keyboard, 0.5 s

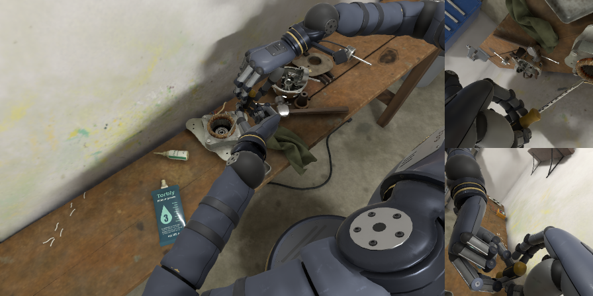R 48 536 475, -41 87 -26, -77 -49 -42, 32, tips 15 24 124, 24 71 125, 6 70 125, -10 41 66, -21 39 59. L 38 561 462, -34 5 94, -82 -49 -28, 16, tips 16 -31 125, 24 -62 126, 6 -62 125, -10 -41 61, -21 -40 55. Base. Camera 783, -3 85 53, 100 3 0

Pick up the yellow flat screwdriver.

R> x14 thumb 0 7 0 index 0 -8 0 middle 0 -10 0 L> x15
